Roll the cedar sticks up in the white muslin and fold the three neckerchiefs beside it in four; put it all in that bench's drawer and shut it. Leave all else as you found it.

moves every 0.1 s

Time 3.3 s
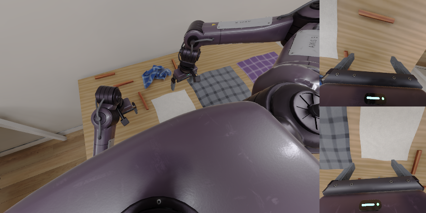C565 R532643350500600500412500453110e594545323 L456644302500600500412500453110e450621218 E471565

R500499499 L500499499
E491494
E467478
L499500498 E434455
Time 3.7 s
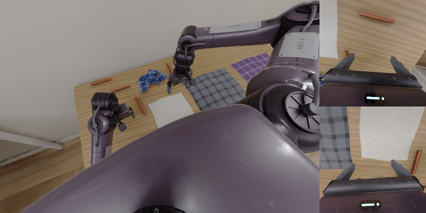C562 R523644352500600500416500446110e587546329 L451645298500600500416500446110e452622213 E467562

E402434
E380419
R500499498 E371413
E377417
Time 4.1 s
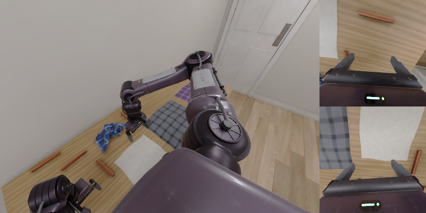C545 R470649346500600500447500415110e537551353 L429651266500600500447500415110e465628190 E442545

E398431
E432454
hold
hold
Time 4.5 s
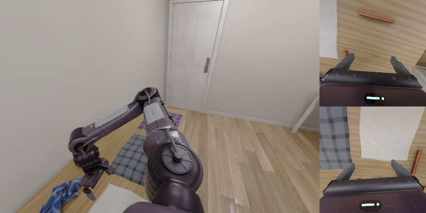C531 R430654325500600500481500402110e490557356 L420656236500600500481500402110e482633178 E421530

hold
hold
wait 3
E505500
E518500
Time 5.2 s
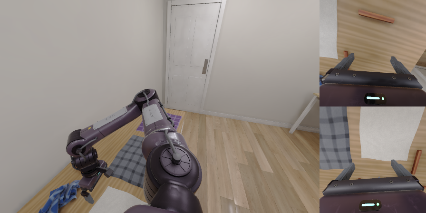C530 R431655325500600500481500402110e491557356 L420656236500600500481500402110e482633178 E421530

E538500
E562500
E585500
E607500
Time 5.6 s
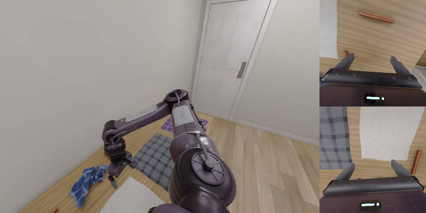C530 R461655341500600500454500411110e527557353 L426656258500600500454500411110e469633185 E437530

E627500
E644500
E658500
E668500
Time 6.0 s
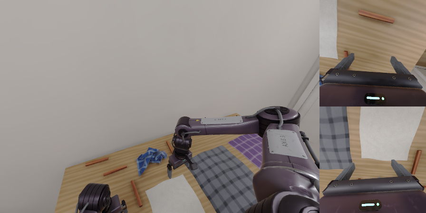C530 R537655341500600500410500457110e597557311 L459656296500600500410500456110e450633212 E474530

E675500
E679500
E678500
E674500
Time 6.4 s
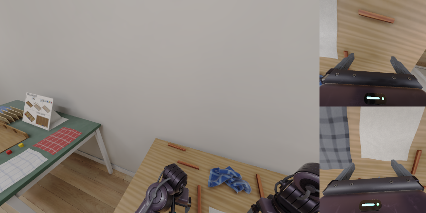C530 R607655281500600500406500533110e628557217 L520656304500600500406500533110e454633252 E519530

E667500
E656500
E641500
E623500
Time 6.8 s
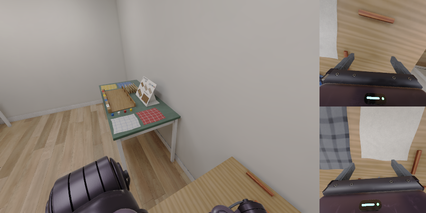C530 R618655209500600500442500582110e599557145 L561656278500600500442500581110e476633274 E554530

E603500
E580500
E556500
E532500
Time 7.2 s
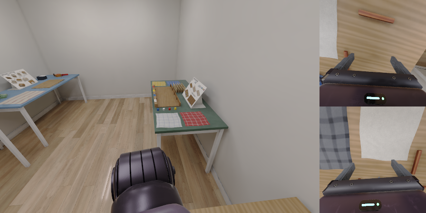C530 R602655165500600500478500598110e559557113 L576656251500600500478500598110e496633279 E577530

hold
hold
hold
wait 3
E499500
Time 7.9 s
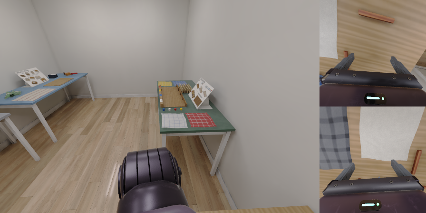C530 R599655160500600500483500599110e553557110 L577656247500600500483500599110e499633279 E580530

E486502
E461507
E430513
E399519
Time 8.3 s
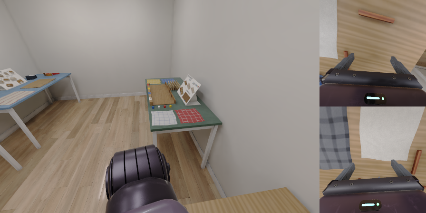C531 R605654169500600500474500597110e564556115 L575656254500600500474500597110e494633279 E574531

E374524
E356527
E348528
E349528
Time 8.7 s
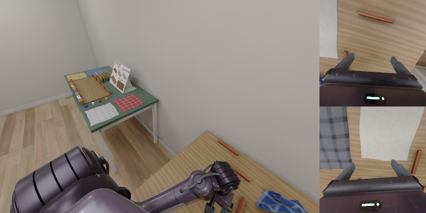C537 R620652234500600500427500568110e613554167 L549653291500600500427500568110e467631269 E543537

E360526
E381523
E409517
E442511
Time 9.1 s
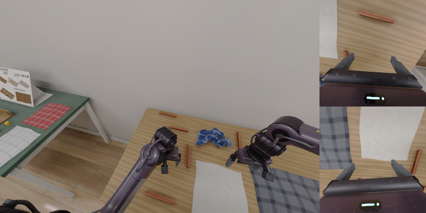C544 R592649306500600500401500511110e627551249 L502651309500600500401500511110e449628243 E506544

hold
hold
hold
hold
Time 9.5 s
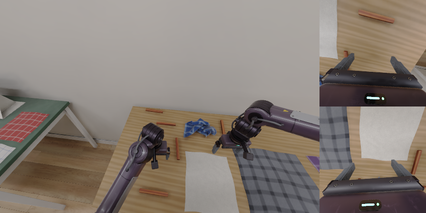C545 R583649316500600500400500501110e624551262 L494650309500600500400500501110e448628238 E500545

hold
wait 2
B496500500
B486500500
B474500500
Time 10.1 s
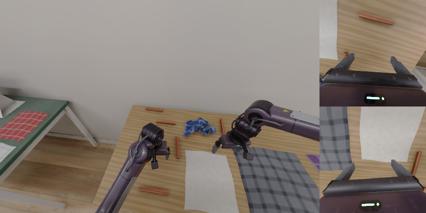C546 R583649314500600499400500501110e625551261 L494651308500600499400500500110e448627237 E500545

B462500500
B452500500
B445500500
B440500500
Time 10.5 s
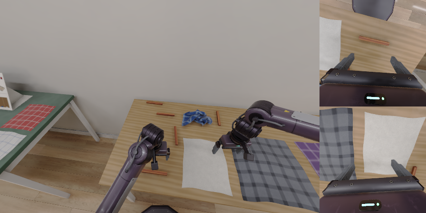C545 R583649315500600500400500501110e625551265 L494650309500600500400500501110e448628241 E500545

R499500501 B438500500
B438500499
B441500499
B445500500
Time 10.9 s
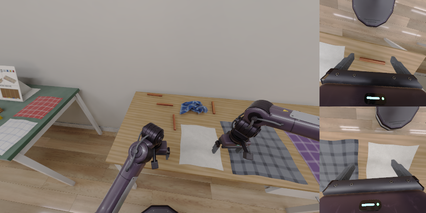C545 R583649316500600500400500501110e624551266 L494650310500600500400500501110e448628242 E500545

B452500500
B461500500
B472500500
B484500500
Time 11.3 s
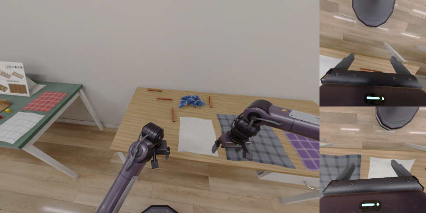C545 R583649317500600500400500501110e624551265 L494650311500600500400500501110e448628241 E500545

B494499500
B496495499
B491488498
B484481496
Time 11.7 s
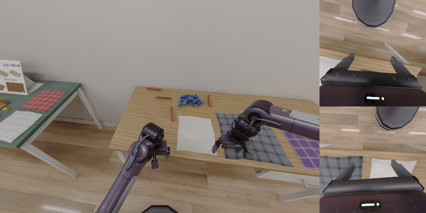C546 R584649315500600499400500501110e625551261 L495651308500600499400500500110e449627237 E500545

B478475494
B472469493
L501499498 B467464492
B463459492
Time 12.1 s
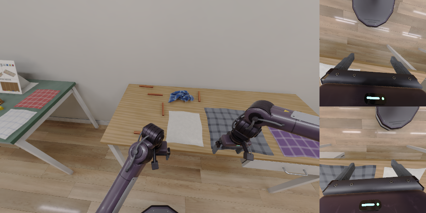C545 R584649315500600500400500501110e625551261 L494650309500600500400500501110e448628238 E500545

B460456491
B458453490
B457451489
B455450489
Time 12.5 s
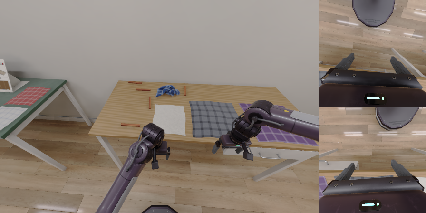C545 R583649315500600500400500501110e622551265 L494650309500600500400500501110e445628240 E500545

B455450489
B456450489
B458452490
B460456491
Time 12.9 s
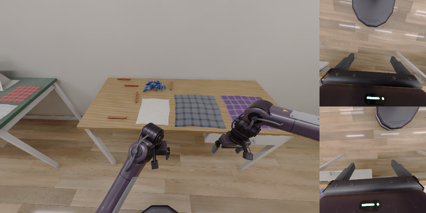C545 R583649316500600500400500501110e621551265 L493650309500600500400500501110e445628240 E500545

B463459491
B467463492
B472468493
B477474494
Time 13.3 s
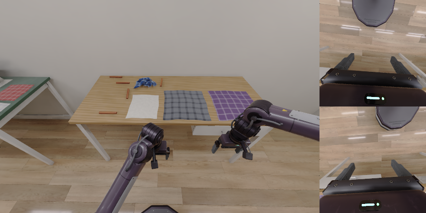C545 R583649316500600500400500501110e622551265 L493650310500600500400500501110e446628240 E500545

B482480496
B488486497
B494493499
hold
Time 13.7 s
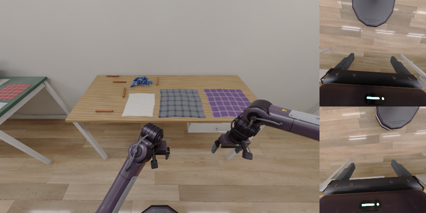C545 R582649316500600500400500501110e623551263 L493650310500600500400500500110e447628239 E500545

hold
hold
hold
hold
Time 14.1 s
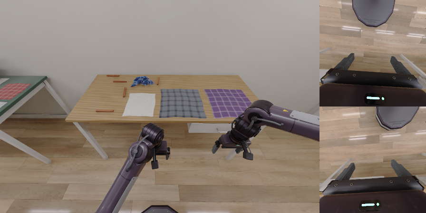C545 R583649316500600500400500501110e625551262 L494650309500600500400500500110e448628238 E500545

hold
hold
hold
hold
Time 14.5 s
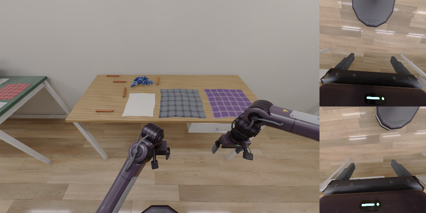C545 R583649316500600500400500501110e624551262 L494650309500600500400500501110e448628238 E500545

L500498501501501500500
L503496506504503500500
L506494512508505500500
L509491519512507501500
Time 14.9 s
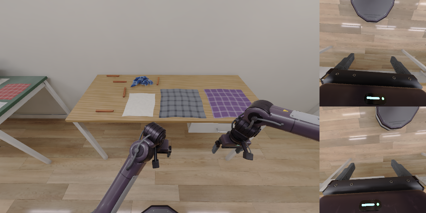C545 R583649316500600500400500501110e624551262 L496648314500600508400499506110e447628240 E500545

R499499499 L512487525515510501500
L516484528517513501500
L521481529520515501500
L525478530522518501500
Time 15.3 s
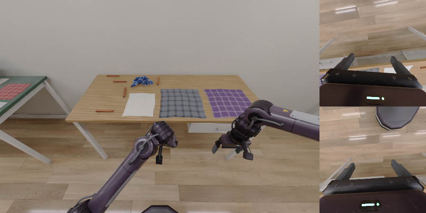C545 R583649316500600500400500501110e624551262 L505641326502593536404492526110e441626251 E500545

L528477528523521501500
L531477524523524501500
L532480519521526502500
L531485513520528504500e480479535
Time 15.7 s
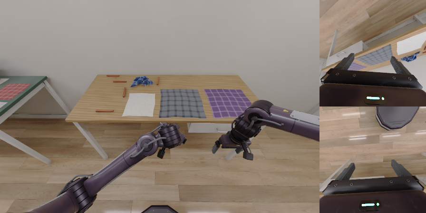C545 R583649316500600500400500501110e625551262 L519632337518577561420476554110e433620266 E500545

L527492506518530506500e477474537
L520501501514530507500e476470535
L511510497510530509500e475467531
L499518495506529511500e475463528
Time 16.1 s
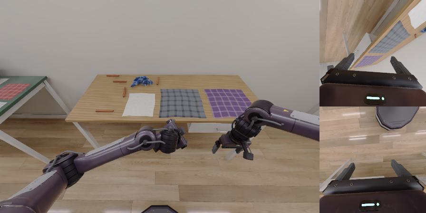C545 R583649315500600500400500501110e625551262 L527633337535568564450456575110e422607281 E500545

L485525494501526513500e475461525
L470529494497523515500e475459521
L457531495494519516500e475457517
L445530496492515517500e476458512
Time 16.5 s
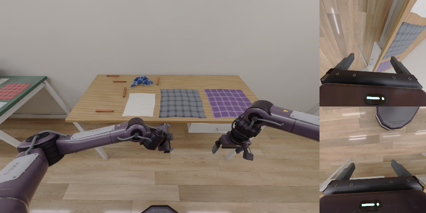C545 R583649315500600500400500501110e625551261 L512648335538580547493452588110e410589291 E500545

L436525496489511517500e477459508
L430520496487507516500e479461504
L427514495486503515500e481462501
L428508493486500513500e483464498
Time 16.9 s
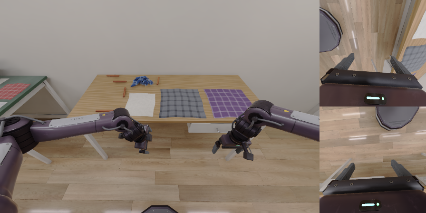C545 R583649315500600500400500501110e625551261 L482656334521594527511470595110e400571292 E500545

L432502491487498512500e485468496
L438498489487496510500e489475495
L446495488488494508500e490479494
L454494488490494507500e492480495
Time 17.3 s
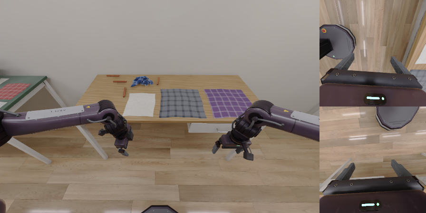C545 R584649315500600500400500501110e625551261 L456655330506599510507490599110e393559289 E500545

L462493489491495506500e493485495
L471494491493496504500e495489496
L479495492495496503500e498492499
L488496495497497502500
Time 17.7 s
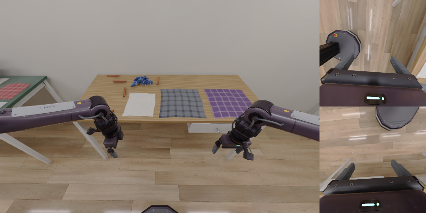C545 R584649315500600500400500501110e625551261 L444653327500600501501499600110e390553286 E500545

L495498497
hold
hold
hold
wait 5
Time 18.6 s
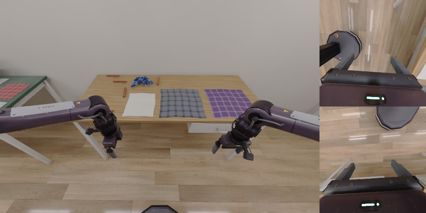C545 R584649315500600500400500501110e625551261 L444653326500600500501500600110e389553286 E500545

B502501500
B506502500
B510504500
B514506500
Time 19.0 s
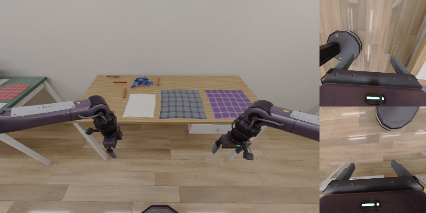C545 R583649316500600500400500501110e625551262 L443653327500600500500500600110e390553286 E500545

B518507500
B521508500
B524510500
L499499498 B527511500
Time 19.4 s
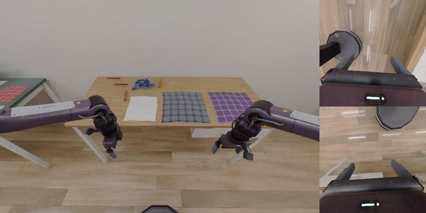C545 R583649316500600500400500501110e625551260 L443653327500600500501500600110e390553285 E500545

B530512500
B533513501
B536514501
B539516500
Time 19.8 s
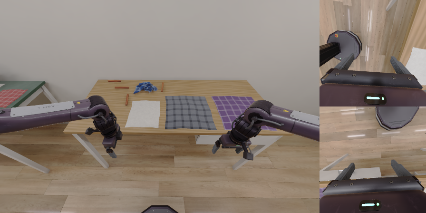C545 R584649316500600500400500501110e626551260 L443653327500600500501500600110e390553284 E500545

B541517500
B543517500
B546518501
B547519500
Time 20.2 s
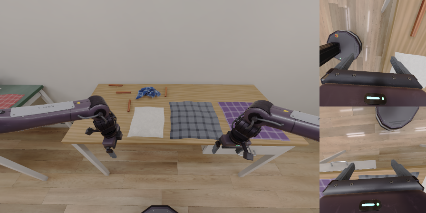C545 R584649316500600500400500501110e626551259 L443653326500600500501500600110e390553284 E500545

B549519500
B550520500
B551520501
B552521501
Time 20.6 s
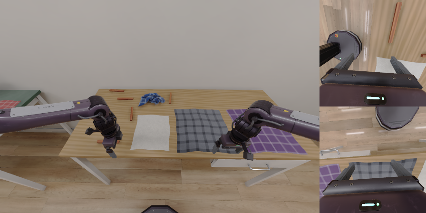C545 R584649315500600500400500501110e625551261 L443653326500600500501500600110e389553286 E500545

B553521501
B553521500
B552521500
B552521500
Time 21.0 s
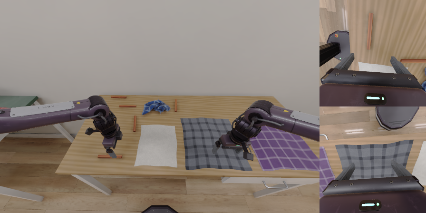C545 R584649315500600500400500501110e626551258 L443653326500600500501500600110e391553283 E500545

B552520500
B551520501
B550520501
B549520500
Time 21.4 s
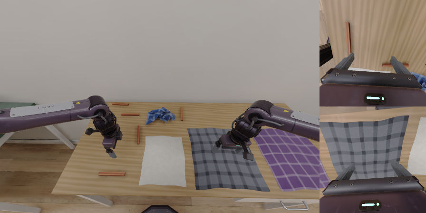C545 R584649315500600500400500501110e626551258 L443653326500600500501500600110e390553283 E500545

B547519500
B545518500
B543517500
B541516501
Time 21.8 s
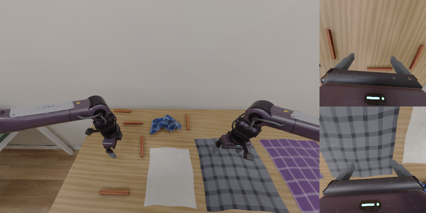C545 R584649315500600500400500501110e626551259 L443653326500600500501500600110e390553283 E500545

B539516501
B537515500
B534513500
B530512500
